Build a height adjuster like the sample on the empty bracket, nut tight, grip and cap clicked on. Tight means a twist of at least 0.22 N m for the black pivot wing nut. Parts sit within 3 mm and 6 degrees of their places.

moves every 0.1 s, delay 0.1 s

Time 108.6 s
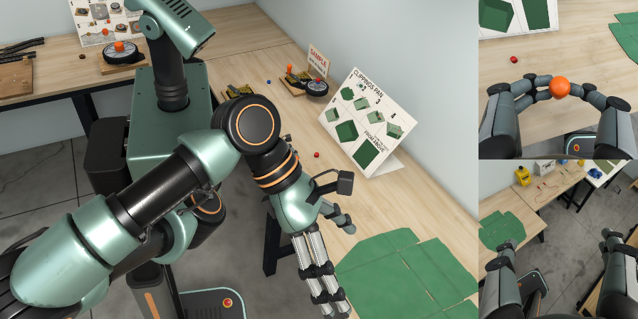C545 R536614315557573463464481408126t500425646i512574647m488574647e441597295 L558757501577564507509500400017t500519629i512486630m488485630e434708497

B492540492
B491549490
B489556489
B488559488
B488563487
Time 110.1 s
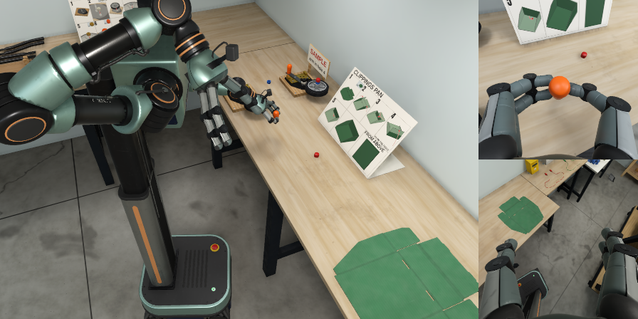C545 R501614390552573456454481413126t500425646i512574647m488574647e406597378 L545757571577563497497499400017t500519629i512486630m488485630e422708579

B498505498
B496511497
B493521495
B489532493
B486541491
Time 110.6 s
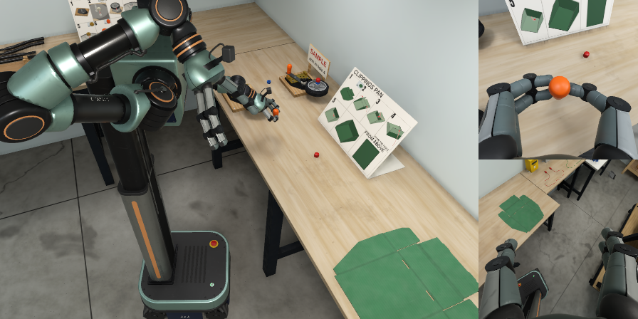C545 R498615393551574456453482414126t500425646i512574647m488574647e399597390 L544756574577564497496500400017t500519629i512486630m488485630e420708590

B483550489
B482555488
B480560487
B479562486
B479562486
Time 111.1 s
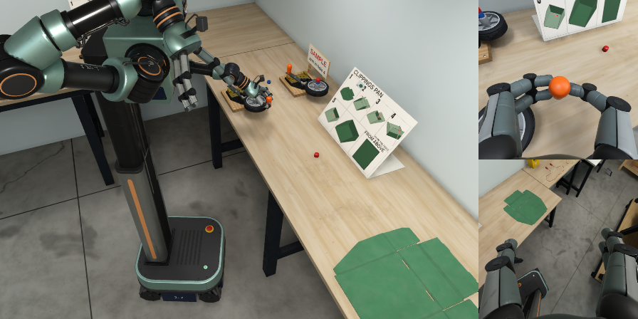C545 R483614422550573453449481416126t500425646i512574647m488574647e385597421 L537757600577563493491500400017t500519629i512486630m488485630e414708620

B479563485
B480560486
Lm500507496 B482555487
B483550489
B486541491
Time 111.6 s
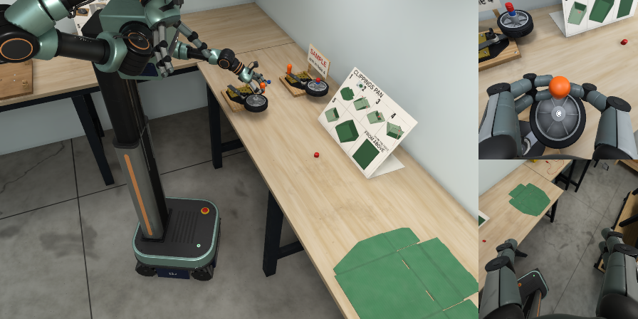C545 R470614450547573451445481419126t500425646i512574647m488574647e373597450 L532757625577563489487499401017t500519629i512486630m488485630e411708648

B489534492
B492524494
B495514497
hold
hold
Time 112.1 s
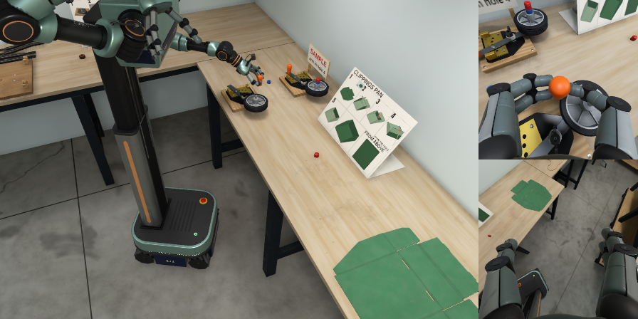C545 R463614466546573449443481420126t500425646i512574647m488574647e367597467 L530757639576563487484499401017t500519629i512486630m488485630e409708664

hold
hold
hold
hold
hold
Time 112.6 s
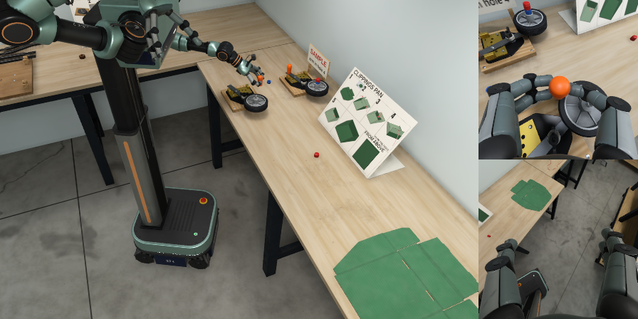C545 R464614464546573450443481420126t500425646i512574647m488574647e367597468 L530757638576564488484500401017t500519629i512486630m488485630e409708664

hold
hold
hold
L492501506500496501500
L483504513500492502500
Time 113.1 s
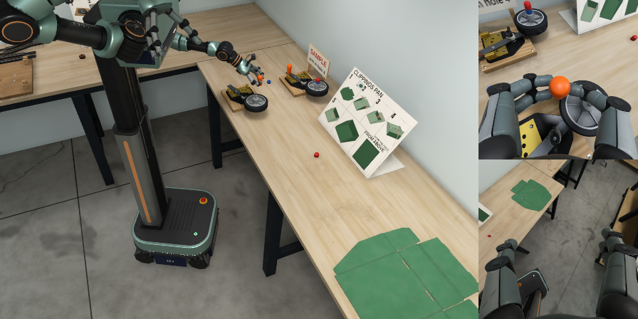C545 R463614465546573450443481420126t500425646i512574647m488574647e367597468 L530757638576564488484500401017t500519629i512486630m488485630e409708664

L473508521500488502500
L466509526500484503500
L461510529500482503500
L460511530500481502500
L459512531501480501500
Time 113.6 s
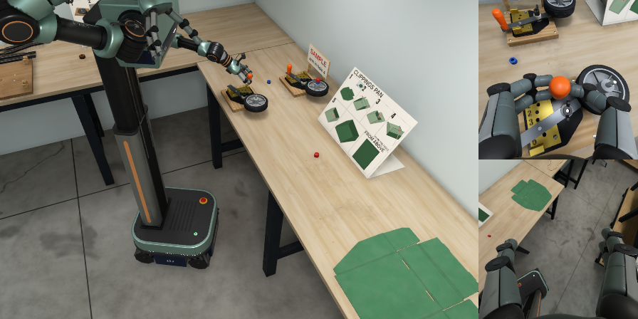C545 R463614465546573450443481420126t500425646i512574647m488574647e367597468 L515761650574567506508499400017t500519629i512486630m488485630e398702668

L461511531501480501500
L464512528501482501500
L470512523501485500500
L480513515500490500500
L490513507500495500500
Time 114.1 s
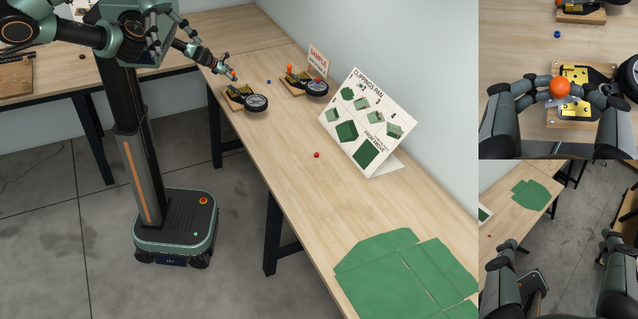C545 R463614465546573450443481420126t500425646i512574647m488574647e367597468 L495768667567568530540501408017t500519629i512486630m488485630e387694669

L498508502
L500503501
hold
hold
hold
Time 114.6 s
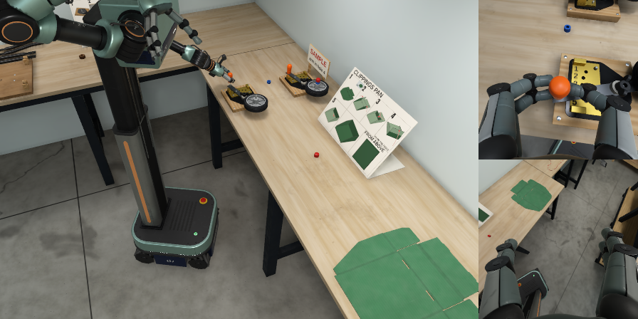C545 R463614465546573450443481420126t500425646i512574647m488574647e367597468 L492771669566568533544501410017t500519629i512486630m488485630e386694667

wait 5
L501502499
L501504498500500499500
L501505499
L500505499500500499500
L500505499
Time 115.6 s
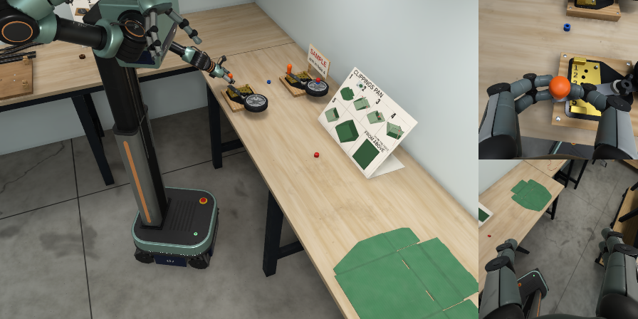C545 R463614465546573450443481420126t500425646i512574647m488574647e367597468 L493773668566567533544500410017t500519629i512486630m488485630e386696665

L500505500
L501505500
L501505500
L500506501
L500498500
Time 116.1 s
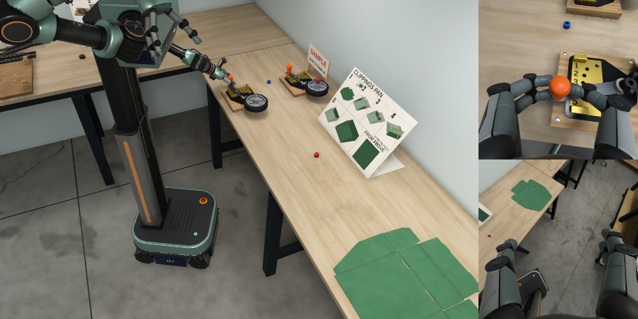C545 R463614465546573450443481420126t500425646i512574647m488574647e367597468 L493776668567567533544500410017t500519629i512486630m488485630e387697663

hold
hold
hold
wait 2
L500501500
L500503500
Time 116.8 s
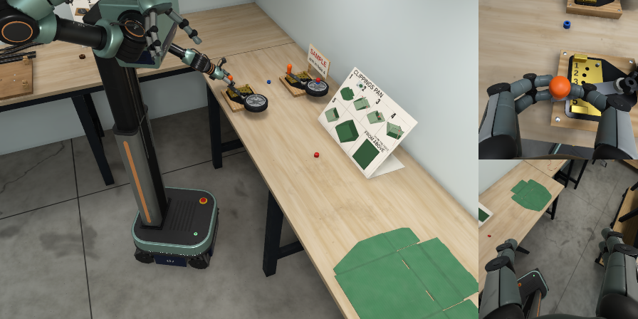C545 R463614465546573450443481420126t500425646i512574647m488574647e367597468 L493775668567567533544500410017t500519629i512486630m488485630e387697664

L501504501
L501504501
L501505501501500500500
L501505500
L501504500
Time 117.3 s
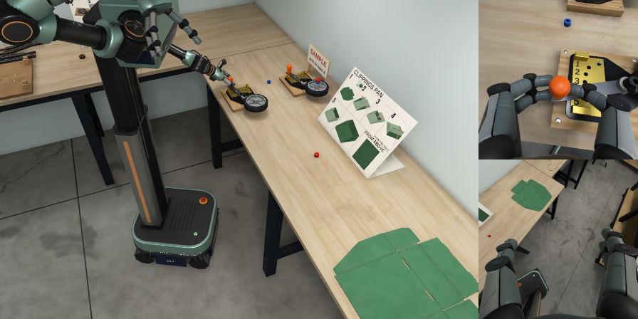C545 R463614465546573450443481420126t500425646i512574647m488574647e367597468 L493778668567567534544501410017t500519629i512486630m488485629e388698662

L500500500
Lt500494498
L501500501
hold
hold
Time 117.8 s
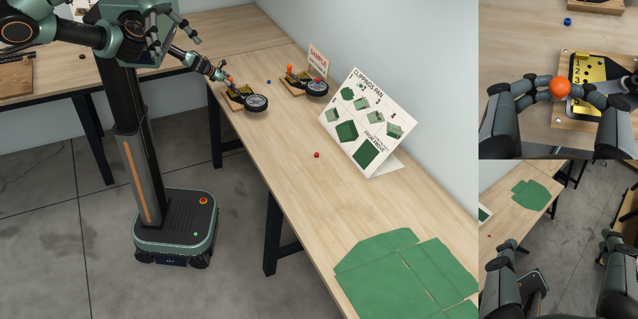C545 R463614465546573450443481420126t500425646i512574647m488574647e367597468 L493778668567567534544501410017t500520629i512486630m488485629e387698662

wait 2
L501502501t500489496i500510496m500510495
L501504501t500486494i500512494m500513493
L500505500
L500507500i500512494
L500509501t500486494m500514493
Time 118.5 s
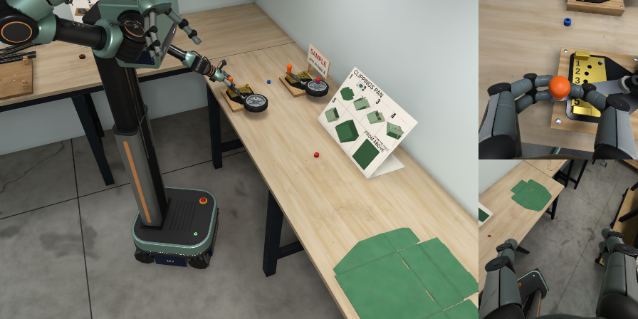C545 R463614465546573450443481420126t500425646i512574647m488574647e367597468 L493778668567566534544501410016t500519629i512486630m488485629e388698662

L500511501
L500512501t500486492m500513495
L500512501499499501500
hold
hold
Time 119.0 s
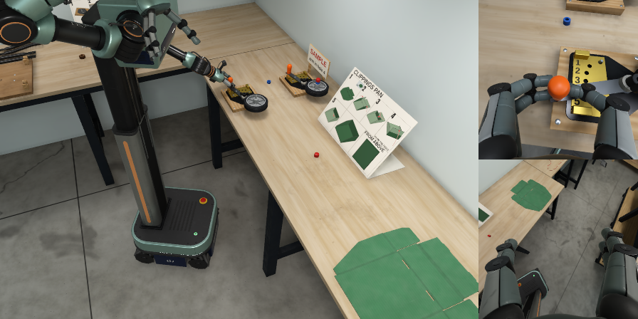C545 R462614464546573450443481420126t500425646i512574647m488574647e367597468 L493779668567566533544501410015t500517627i512486630m488484629e388699662

hold
L498506501
L498501501
L499497501
L499494501
